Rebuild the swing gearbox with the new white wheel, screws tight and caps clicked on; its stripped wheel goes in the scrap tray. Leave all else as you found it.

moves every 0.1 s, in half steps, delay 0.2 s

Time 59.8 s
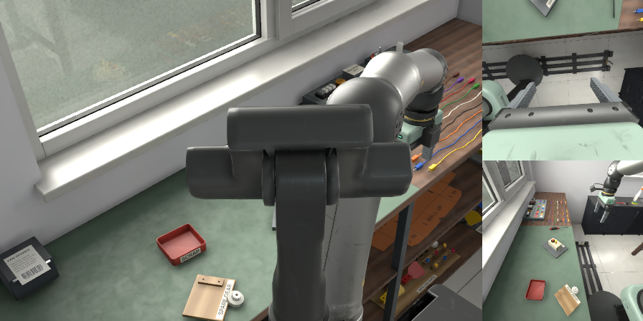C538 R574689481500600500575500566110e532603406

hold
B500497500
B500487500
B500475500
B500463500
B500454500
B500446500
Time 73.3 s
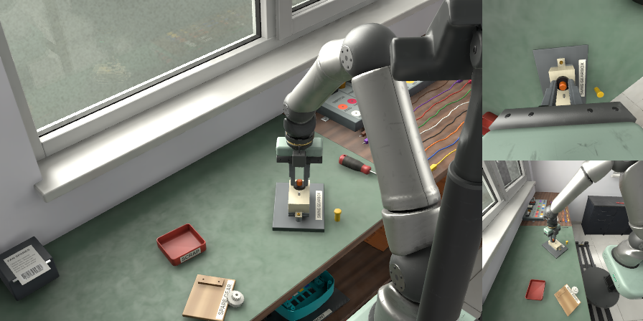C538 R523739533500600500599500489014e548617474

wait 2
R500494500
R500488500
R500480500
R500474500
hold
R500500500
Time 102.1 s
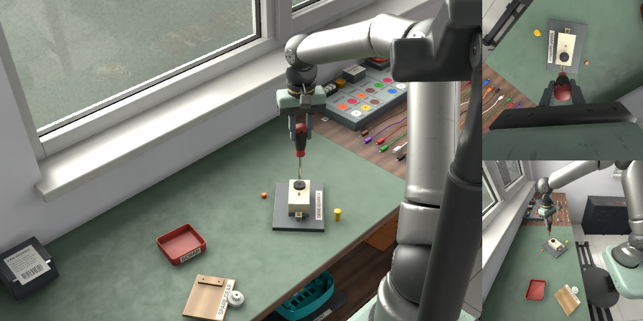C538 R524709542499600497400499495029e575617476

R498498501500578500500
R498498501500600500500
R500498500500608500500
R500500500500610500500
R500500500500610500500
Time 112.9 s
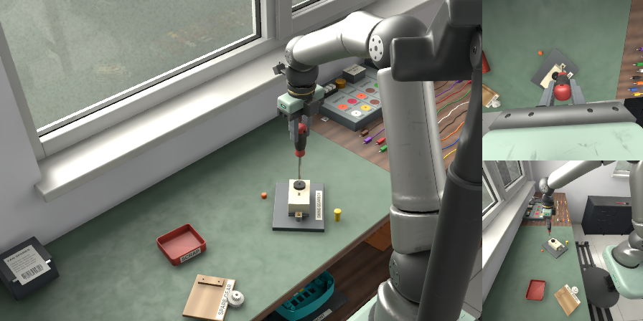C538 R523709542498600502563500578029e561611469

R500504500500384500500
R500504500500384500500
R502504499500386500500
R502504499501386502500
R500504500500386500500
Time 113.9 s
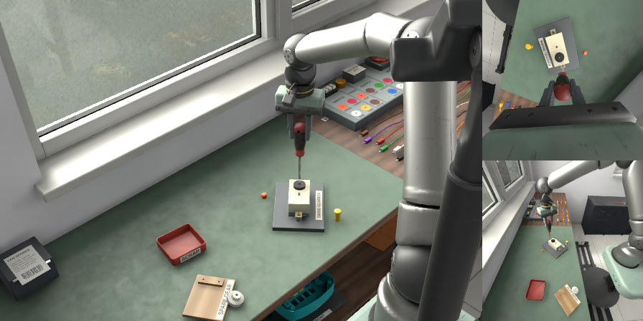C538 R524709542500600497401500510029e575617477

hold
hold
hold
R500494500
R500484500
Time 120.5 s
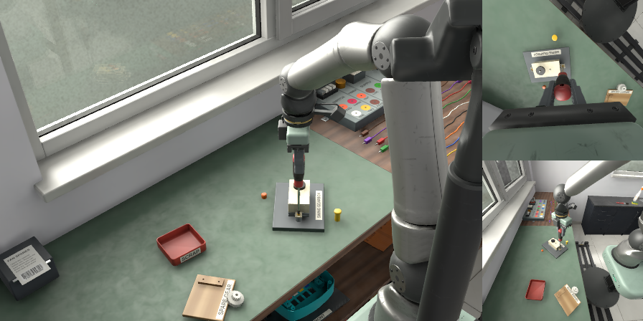C538 R521710514502600500504500400029e555602447

R501506502500412500500
R499506503500412500500
R498506501500414500500
R498506501500414500500
R498506501500416500500
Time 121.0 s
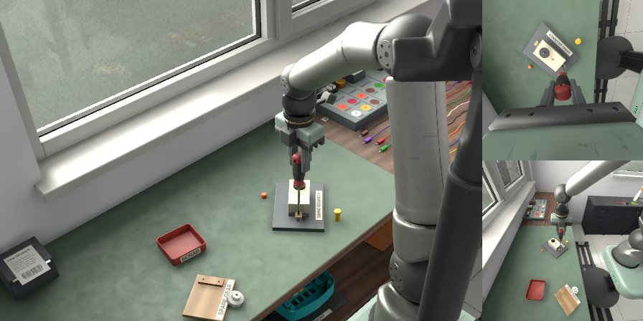C538 R521710514501600501576500435029e557601448

R500506500500430500500
R500506500500450500500e510502509
R500506500500472500500
R501506502
hold
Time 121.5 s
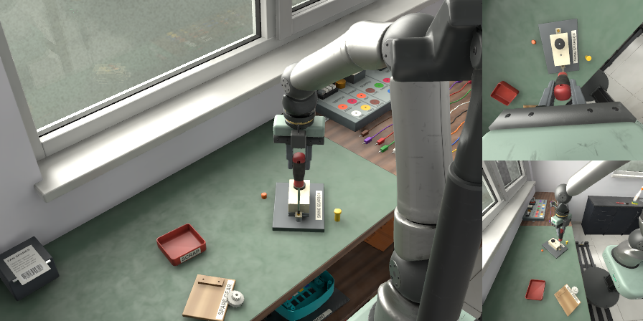C538 R521710514500600502600500494029e560601448

hold
hold
R500506500500496500500
R500506500500476500500
R500506500500450500500
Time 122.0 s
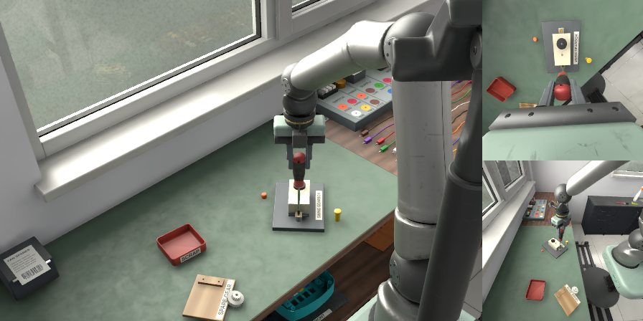C538 R521710514500600502600500498029e560601449

R498506501500422500500
R498506501500402500500
R497506499500392500500
R499506498502390499500
R499506498500390500500
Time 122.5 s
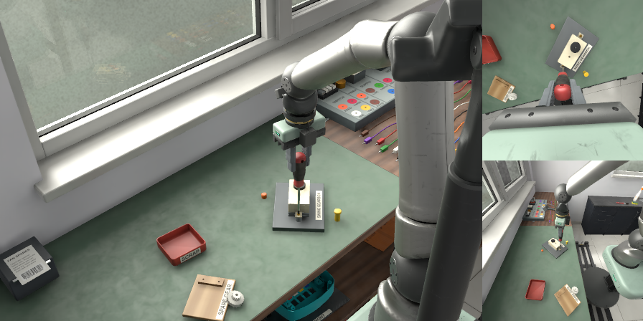C538 R520710514499600501575500566029e562602450

R500506500500390500500e519506516
R500506500500390500500
R502506499500390500500
R500506500500390500500
R502506499500390500500
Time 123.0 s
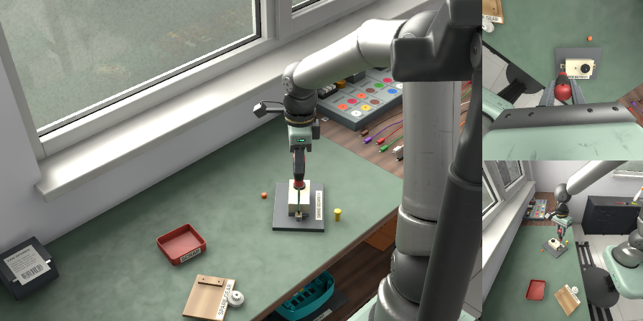C538 R520710514498600499470500596029e566603452

R502506499501390502500e525508518
R502506499503390501500
R502506499500390500500
R500506500500388500500
R503506501501388502500
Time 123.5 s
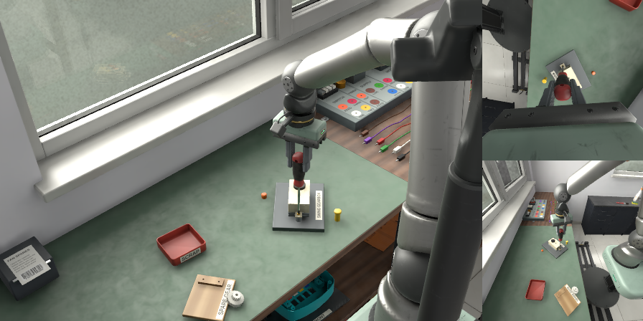C538 R520710513500600498402501522029e572605457

R503506501501394502500e537516526
R501506502501414502500
R501506502501436502500
R500506500500464500500
hold
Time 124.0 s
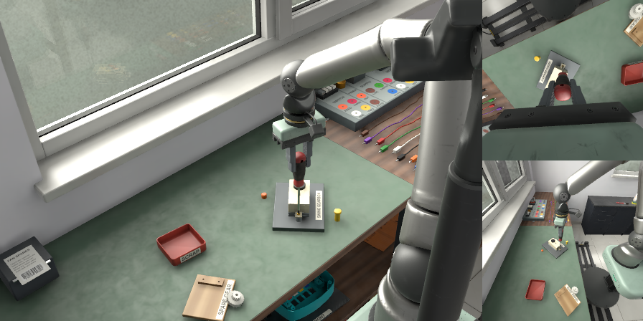C538 R521710513501600498416500445029e580608462

hold
R500498500501508502500
R500492500501520502500
R498490501500536500500
R498496501500554500500
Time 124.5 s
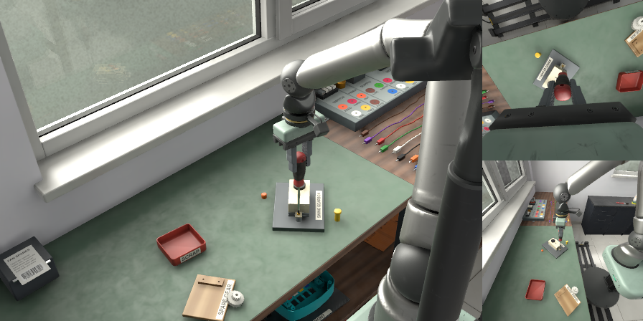C538 R521709513500600498412500453029e580607461

R500500500500578500500
R500500500500600500500
R498498501500608500500
R498498501500610500500
R498500501500610500500
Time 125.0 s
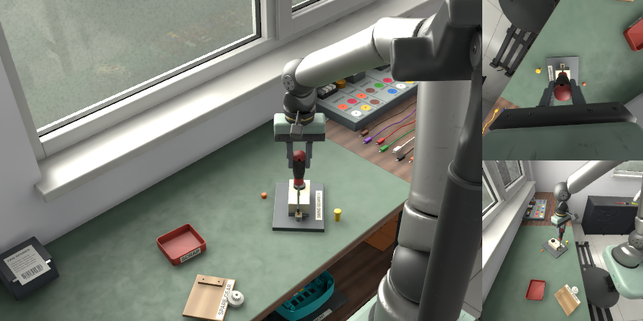C538 R521708514499600498404500527029e573604456

R498500501499610498500
R501500502499610498500
R501498502500610500500
R501500502500612500500
R500500500500612500500
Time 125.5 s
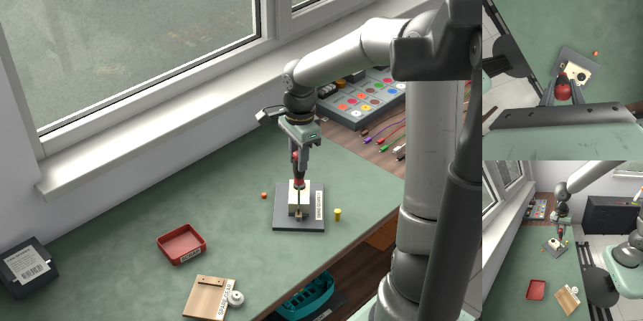C538 R520708514498600500488500599029e566602452

R500500500500610500500e491498493
R501498502500610500500
R502500504500610500500
R500500500500610500500
R500498500500612500500
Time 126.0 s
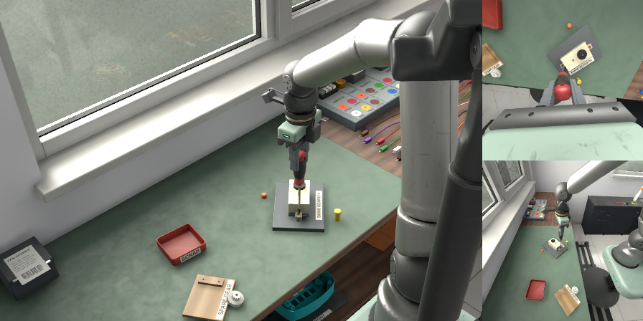C538 R521709514499600501581500558029e563601449

R501498502500612500500
R503500501500610500500
R502500499500612500500
R501500497500612500500
R502500499500606500500
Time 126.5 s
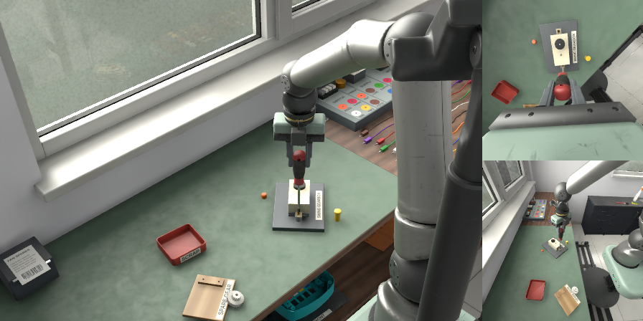C538 R521708514501600502590500456029e559601447

R502500499500588500500
R500500500500564500500
R499500498500534500500
hold
R500498500
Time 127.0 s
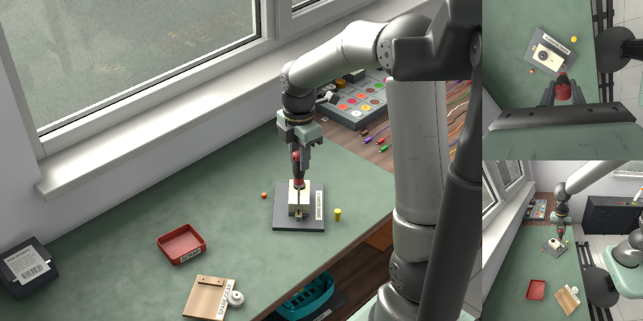C538 R521709514502600501549500413029e557601447

R500498500500500500500
R500500500
hold
R501502502
R500508500
R500512500500496500500e506502508
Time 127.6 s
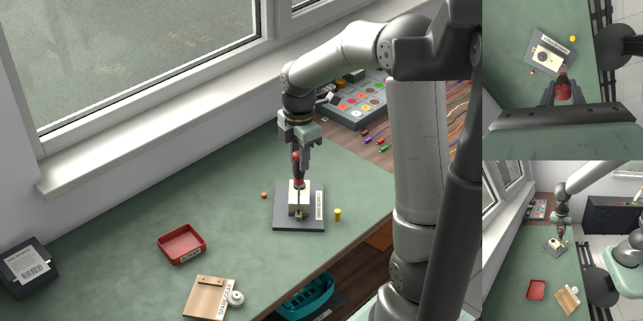C538 R521709514502600501548500412029e557601447

R500508500500476500500
R501504502500450500500
R500504500500420500500
R500504500500396500500
R500504500500388500500
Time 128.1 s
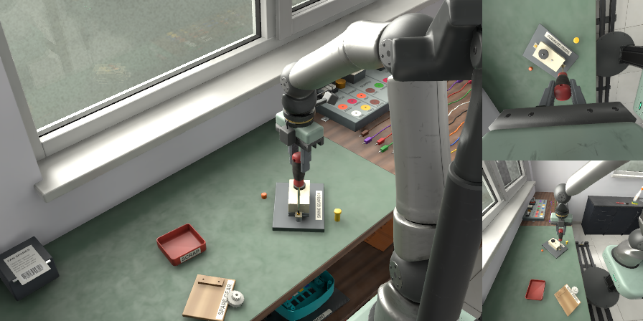C538 R521710514501600501570500429029e558601448

R498504501499386498500
R500504500499386498500
R500504500500386500500
R502504499500384500500e520504511
R500504500501386497500
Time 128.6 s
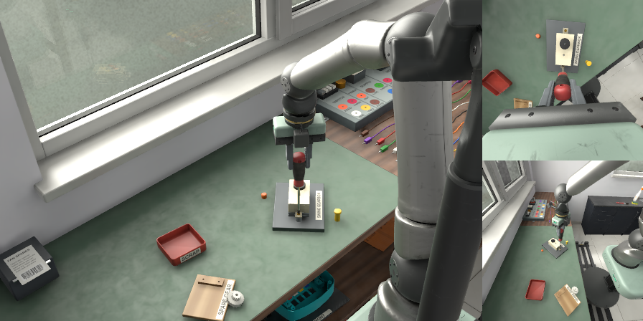C538 R521710514499600502593500538029e561601449

R500504500500386500500
R502504499500386500500
R502504499502384499500
R502504499502386499500
R502504499501386497500e523506519
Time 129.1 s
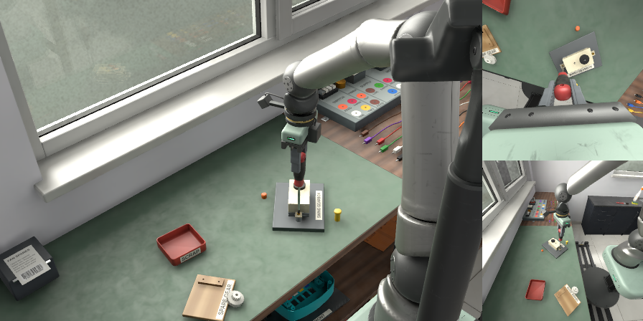C538 R521710514497600500520500598029e566602451

R502504499502386499500
R503504501500386500500
R503504501502384499500
R503504501502386499500
R503504501502386499500
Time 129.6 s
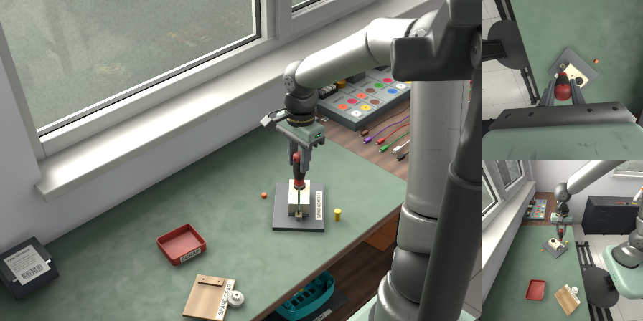C538 R521709514499600498422500563029e572604456

R503504501502386499500
R503504501500390500500e537518526
R503504501500408500500
R503504501501434502500
R503504501501464502500
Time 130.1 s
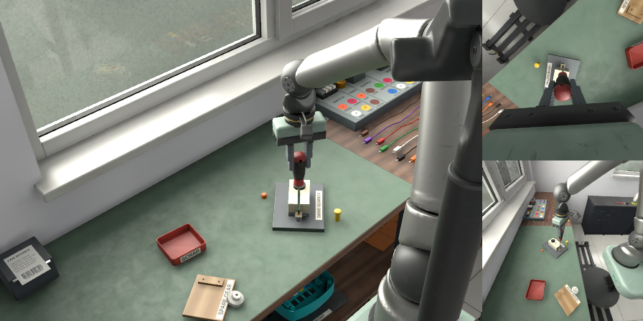C538 R521709514501600498407500464029e580608462

hold
hold
hold
R498498501502508499500
R498492501502520499500
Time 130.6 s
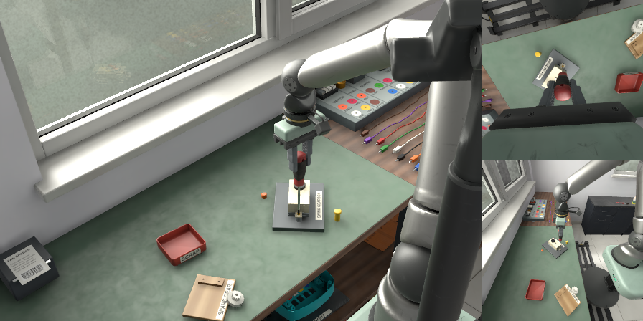C538 R521709514501600498417499444029e582609463

R498490501502536499500
R500496500500554500500
R500498500500578500500
R500498500500600500500
R497500499500608500500
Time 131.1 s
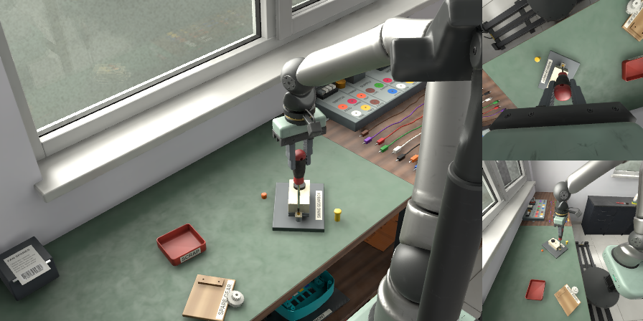C538 R521708514500600498401500485029e577606459

R498500501500610500500
R500500500500610500500
R500500500500610500500
R500500500500610500500
R498498501500610500500
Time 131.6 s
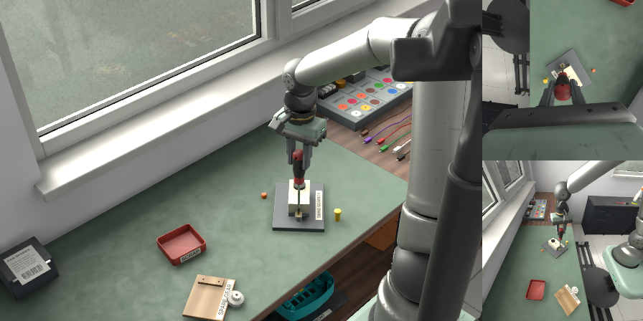C538 R521708514498600499431500572029e569603453

R499498503500610500500e488496492
R501500502500610500500
R500500500500612500500
R498500501500612500500
R501500502500610500500
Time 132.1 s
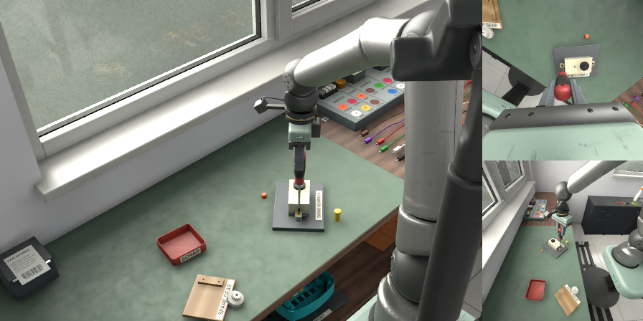C538 R520708514498600501540500592029e565602450

R503498501500610500500
R500498500500612500500
R500500500500612500500
R503500501500610500500
R503500501500610500500
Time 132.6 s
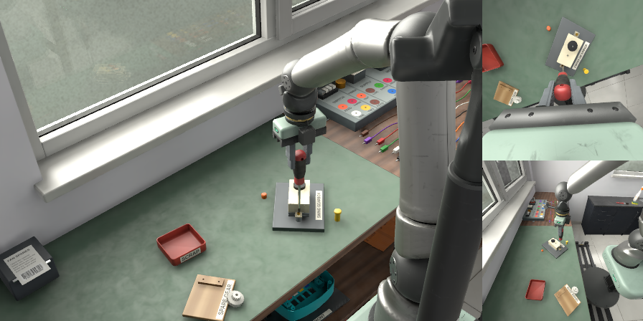C538 R521708514500600502600499508029e560601448

R500500500501612502500
R499500498501608502500e497500499
R502498499500588500500
R503500501500562500500
R499500498500534500500
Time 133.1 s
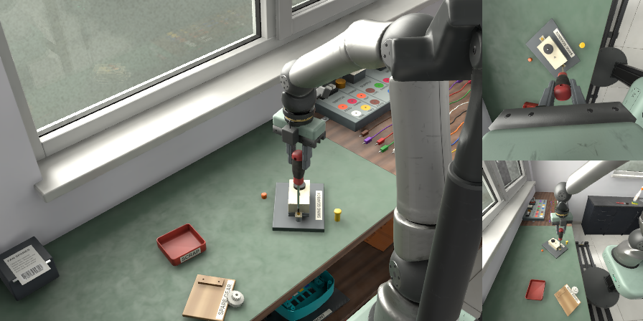C538 R521708514502600501561500421029e559601447

hold
hold
R500500500
R500502500
R500508500
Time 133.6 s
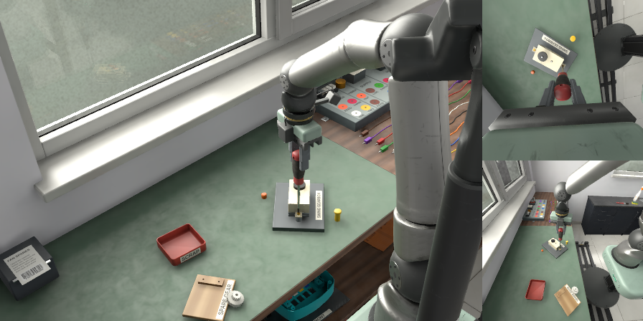C538 R521708514502600501549500413029e558601447

R500512500500496500500
R500508500500476500500
R500506500500450500500
R500506500500420500500
R500506500500396500500
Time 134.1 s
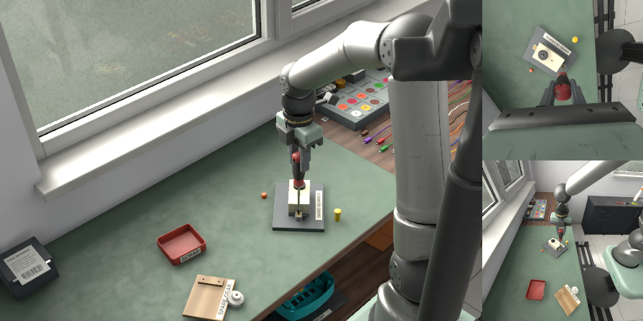C538 R521709514501600501570500429029e558601448

R498506501500388500500
R498506501500386500500
R500506500500386500500
R499506498500386500500e518504512
R499506498499386498500
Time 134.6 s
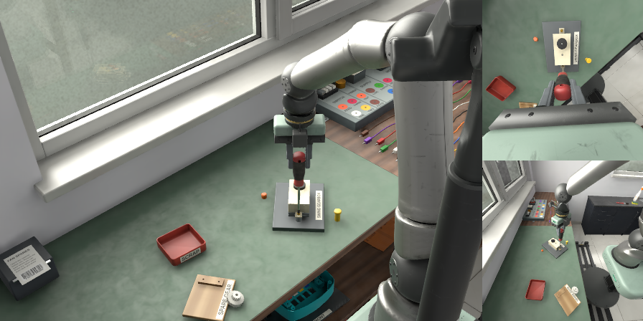C538 R521709514499600502596500527029e561601449

R500506500499386498500
R500506500500386500500
R502506499500386500500
R501506497500384500500
R501506497502386499500
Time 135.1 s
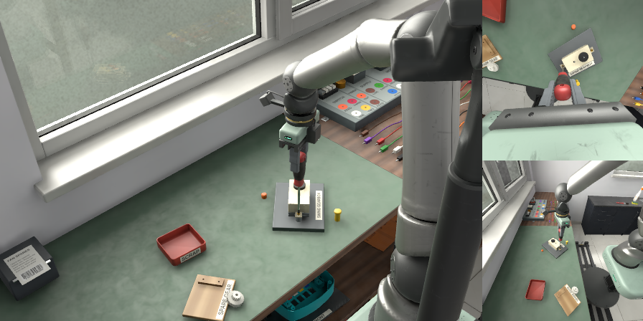C538 R520709514498600500531500595029e565602451

R502506499501386497500e524508521
R502506499499386498500
R503506501500386500500
R502506499502386499500
R503506501500386500500
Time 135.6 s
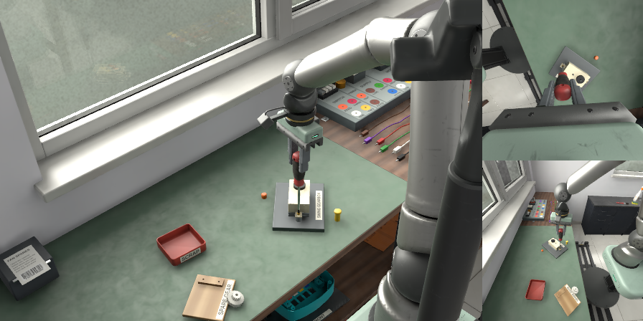C538 R520709513498600498430500571029e571604455

R503506501500386500500e535516527
R503506501500386500500
R503506501501388502500
R503506501501408502500
R501506502501434502500
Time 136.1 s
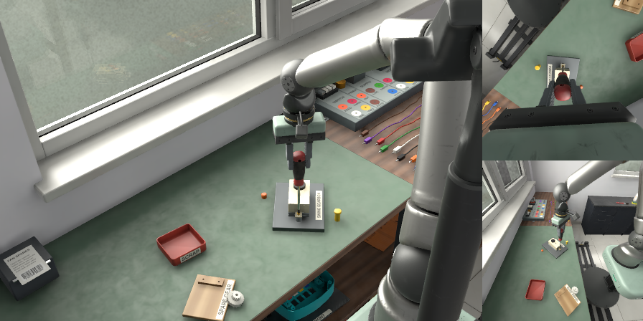C538 R521709514501600498407500464029e580608462

R501506502500464500500
hold
hold
R500498500502508499500
R500492500502520499500
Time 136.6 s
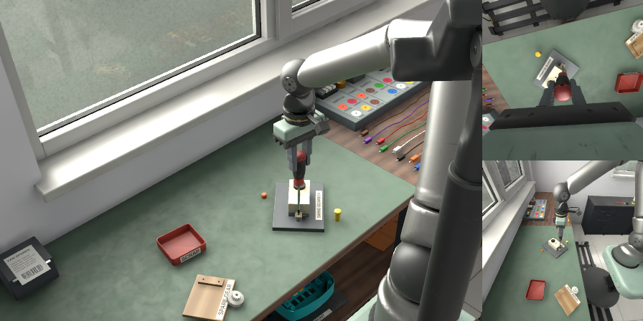C538 R521709514501600498417500444029e583610464

R500490500500536500500
R500496500500554500500
R498498501500578500500
R497498499500600500500
R500498500502610499500
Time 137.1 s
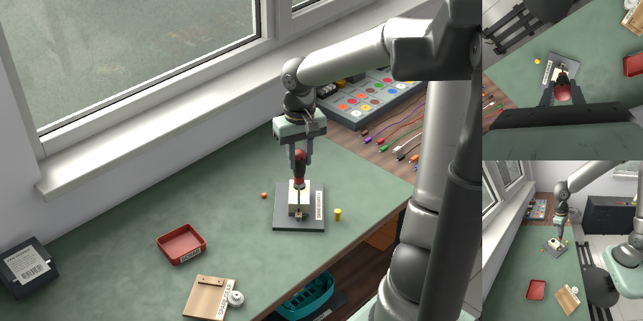C538 R521708514500600498400500495029e579607460

R500500500502610499500
R498500501500610500500
R498500501500610500500
R500500500500610500500e483494485
R500500500500610500500
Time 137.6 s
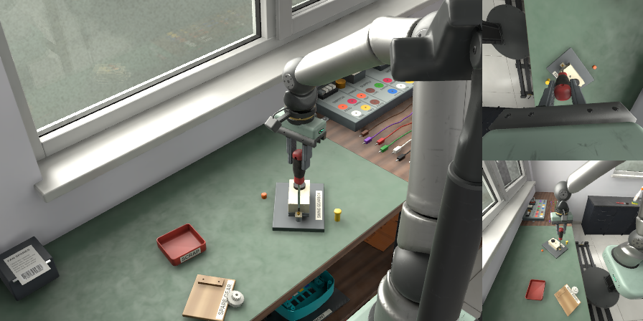C538 R521708514499600499439500579029e570603454

R501500502500610500500
R500498500500610500500
R500498500500612500500
R501500502500612500500
R501500502500610500500
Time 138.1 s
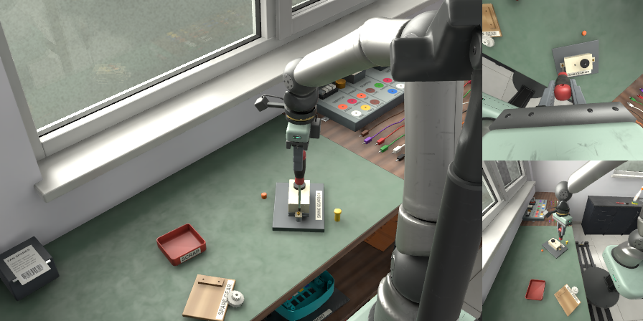C538 R521708514498600501540500592029e565602450

R500500500500610500500
R500500500500610500500
R501500502500612500500
R500498500500612500500e495500498
R502498499500610500500
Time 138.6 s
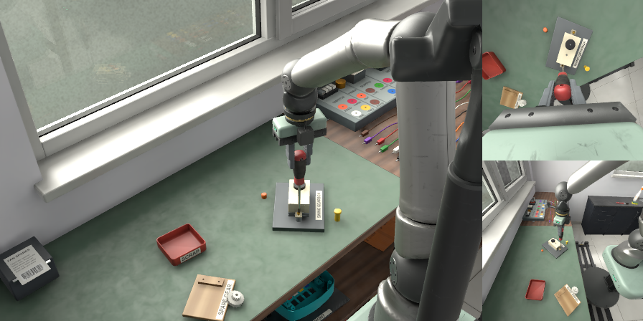C538 R521708514500600502600500498029e561601448

R502500499500610500500
R500500500500608500500
R500500500500588500500
R502500499500564500500
R502500499500534500500
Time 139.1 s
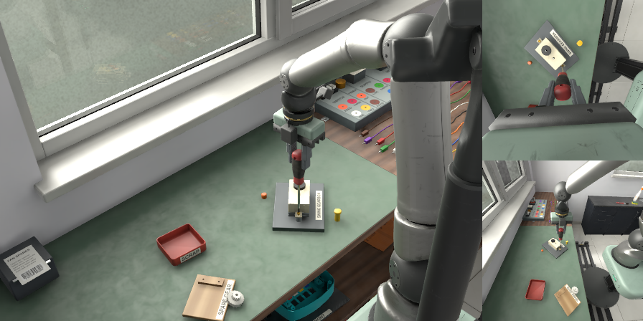C538 R521708514502600501557500418029e559601447

hold
R500500500500502500500
hold
hold
hold
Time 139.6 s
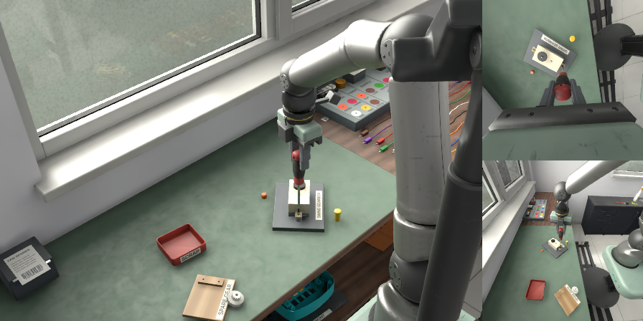C538 R521708514502600500548499413029e558601447

R498502501
R498508501
R500512500500496500500
R500508500500476500500
R500504500500448500500
R500504500500420500500
R500504500500398500500
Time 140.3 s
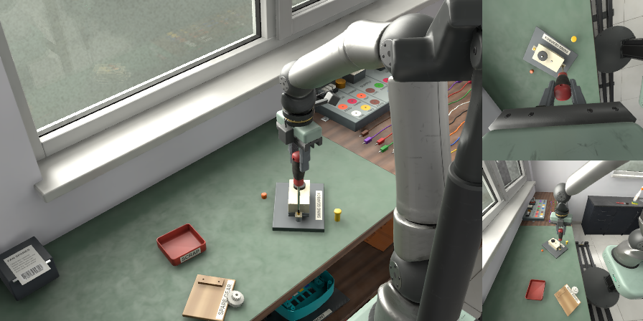C538 R521709514502600501565500424029e558601448

R498504501500388500500e516500508
R498504501500386500500
R500504500500386500500
R499504498500386500500
R499504498500386500500
